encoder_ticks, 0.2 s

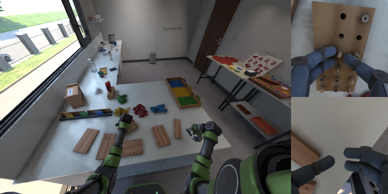R joints 40 3 104 37 -95 112, 434 -437 904, -3 -1 -100, -82 -58 3, 14, tips 0 -16 130, 12 15 130, -12 14 130. L joints -16 14 86 -29 -70 -132, 602 120 883, 3 0 -100, 88 47 2, 12, tips 0 15 145, 12 -14 147, -12 -15 147. Torso joints 699. Base. Head -6 43. Camera 115 -10 1710, 72 -7 -69, -10 -99 0
2505,2078,3232,2471,970,3321,14,0,-16,130,12,15,130,-12,14,130,1861,2206,3023,1717,1257,546,12,0,15,145,12,-14,147,-12,-15,147,699,0,0,2048,1981,2541

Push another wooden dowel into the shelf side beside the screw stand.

2505,2078,3232,2471,970,3321,14,0,-16,129,12,15,131,-12,14,130,1861,2205,3023,1716,1259,547,9,0,12,145,12,-10,147,-12,-12,147,699,0,0,2048,1981,2541
